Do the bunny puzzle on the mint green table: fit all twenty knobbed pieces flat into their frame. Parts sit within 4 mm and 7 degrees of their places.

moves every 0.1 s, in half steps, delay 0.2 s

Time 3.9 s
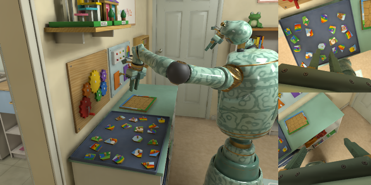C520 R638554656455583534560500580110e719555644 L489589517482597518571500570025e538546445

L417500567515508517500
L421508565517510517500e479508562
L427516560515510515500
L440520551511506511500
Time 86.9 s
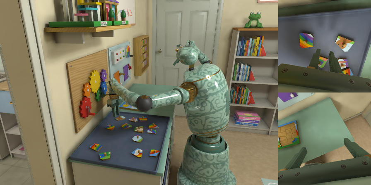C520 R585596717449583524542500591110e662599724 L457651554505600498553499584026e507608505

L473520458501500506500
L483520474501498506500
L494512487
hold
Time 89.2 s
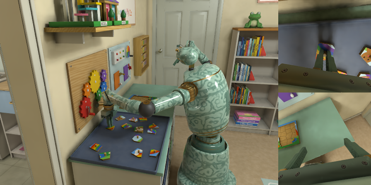C520 R585596717449583524542500591110e662599724 L450664544500600500552500585009e509613502

L510454519500520500500
L517452541500532500500
L526458562500538500500
L532470577500538498500
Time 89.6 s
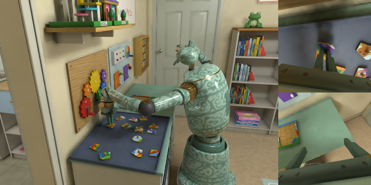C520 R585596717449583524542500591110e662599724 L451658546500600500559500580009e509611502

L536482583500538498500
L535492585500538500500
L535498585500536500500
L535498585500536498500
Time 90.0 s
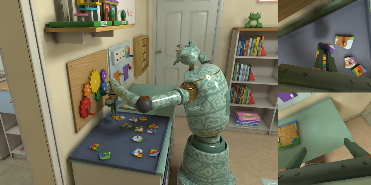C520 R585596717449583524542500591110e662599724 L459651564500600500582500557009e504609510

L537498588502538498500
L535498585502538500500
L535500585500538500500e482512560
L535500585500536500500
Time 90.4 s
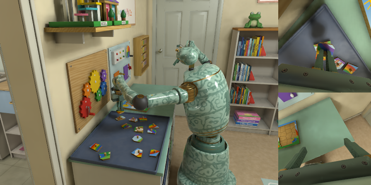C520 R585596717449583524542500591110e662599724 L467650583500600500595500531009e499610521

L537500588500536500500
L535498585502538500500
L536498583502538500500
L535500585500538500500
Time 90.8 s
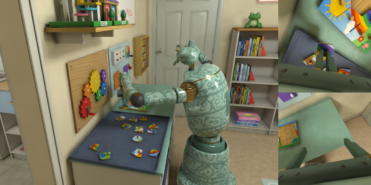C520 R585596717449583524542500591110e663599724 L475651602500600499600500503009e496611536

L535500585500536500500
L536502583500536500500e504514577
L534506579502538500500
L533512575502538500500
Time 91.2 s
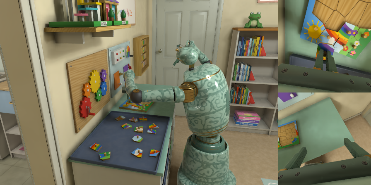C520 R585596717449583524542500591110e662600724 L483651621500600499597500474009e496613554

L526516560500536502500
L520522545500534502500
L511526526502524500500
L503526506
